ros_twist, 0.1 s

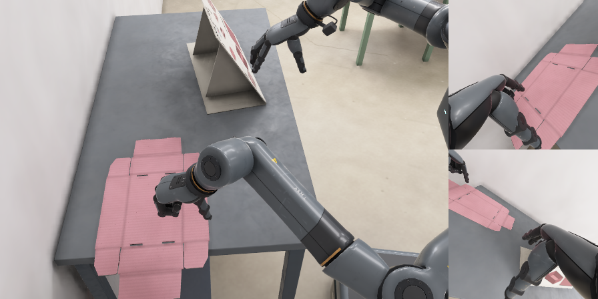R 521 -167 242, 0 0 -100, 100 0 0, 96, tips 17 -13 122, 29 106 124, 6 107 125, -18 107 121. L 702 216 135, 1 0 -100, -100 9 -1, 68, tips 17 11 123, 29 -103 125, 6 -44 75, -13 -40 67. Base. Camera 518 699 845, 12 -68 -72, -99 -14 -3

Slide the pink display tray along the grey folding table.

right_twist: {linear: {x: 0.000, y: 0.000, z: 0.000}, angular: {x: 0.00, y: 0.00, z: 0.00}}
right_gripper: {position: 0.096}
right_thumb: {thumb_x: 0.000, thumb_y: 0.000, thumb_z: 0.000}
right_index: {index_x: 0.000, index_y: 0.000, index_z: 0.000}
right_middle: {middle_x: 0.000, middle_y: 0.000, middle_z: 0.000}
right_ring: {ring_x: 0.000, ring_y: 0.000, ring_z: 0.000}
left_twist: {linear: {x: 0.196, y: -0.124, z: -0.114}, angular: {x: -0.01, y: -0.03, z: -0.08}}
left_gripper: {position: 0.068}
left_thumb: {thumb_x: 0.000, thumb_y: 0.000, thumb_z: 0.000}
left_index: {index_x: 0.000, index_y: 0.000, index_z: 0.000}
left_middle: {middle_x: 0.000, middle_y: 0.000, middle_z: 0.000}
left_ring: {ring_x: 0.000, ring_y: 0.000, ring_z: 0.000}
cmd_vel: {linear: {x: 0.000, y: 0.000}, angular: {z: 0.00}}
